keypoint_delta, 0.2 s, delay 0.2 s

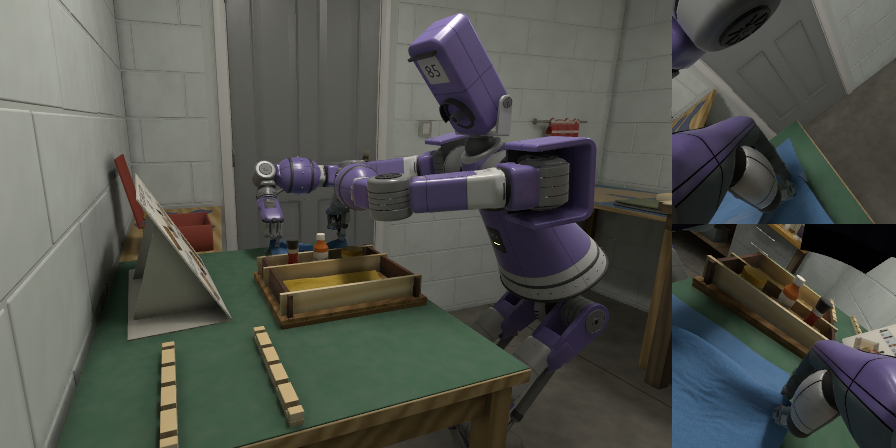R -178 349 1196, 0 100 0, 32 0 -95, 0, tips 15 40 123, 17 53 124, 7 45 63, -10 43 56. L 16 348 1263, 0 100 0, 32 0 -95, 0, tips 16 -41 123, 17 -55 124, 6 -45 63, -10 -43 56. Base. Camera 395, 0 23 97, 100 -1 0

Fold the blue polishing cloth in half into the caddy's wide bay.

R500488492501499500501499500t503523490i503479489m500500501r500499500 L500487493500500499500500499t502477489i504524488m500500500r500500500
